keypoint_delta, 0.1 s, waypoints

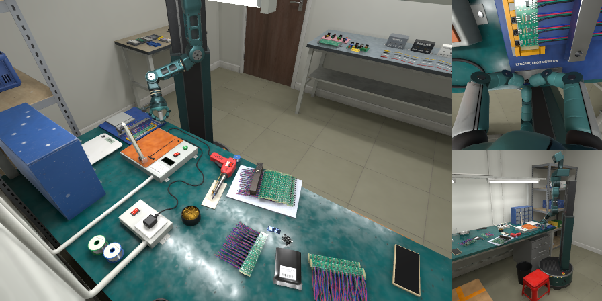R -366 794 1159, 0 100 0, -31 0 95, 12, tips 0 -14 137, 13 7 136, -13 7 136. Base. Camera 1560, 0 66 75, 100 0 0

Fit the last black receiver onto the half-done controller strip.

R500500500496500508503500491t500504500i496498500m504498500 B500500500
